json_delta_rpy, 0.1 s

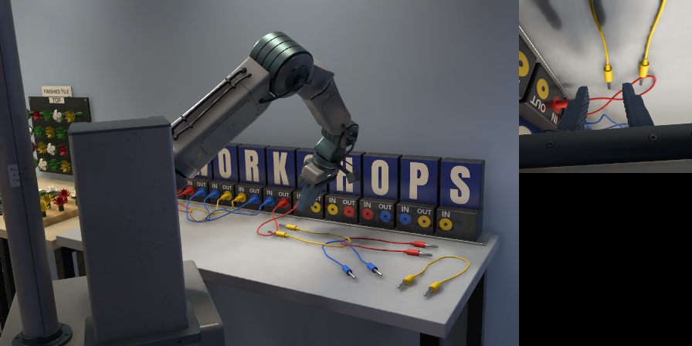R 363 -456 960, 38 27 -88, -60 80 -1, 38. Base. Camera -927 18 1371, 94 -26 -23, -28 -96 -5

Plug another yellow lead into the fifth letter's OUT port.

{"arm": {"position": {"x": 1.8, "y": 1.6, "z": -2.6}}}
